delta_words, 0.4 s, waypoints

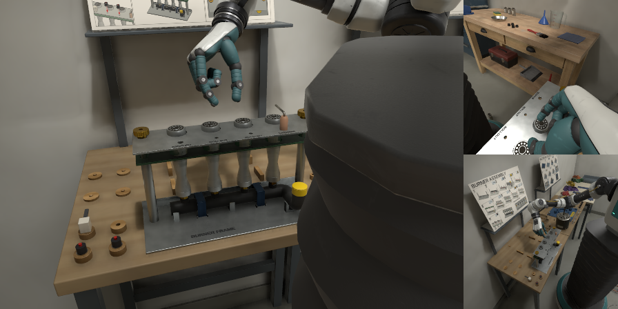R -16 164 569, 26 86 -44, -85 -1 -53, 16, tips 15 25 124, 15 69 125, 6 43 74, -10 40 66, -21 39 59. Base. Camera 393, -1 44 90, 100 2 0

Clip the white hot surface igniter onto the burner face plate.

R left 145 down 53 away 10 tipaway 4 cw 7 tipleft 2 open 3t500496500i499503500m500500500r500500499l500500500 B500500500
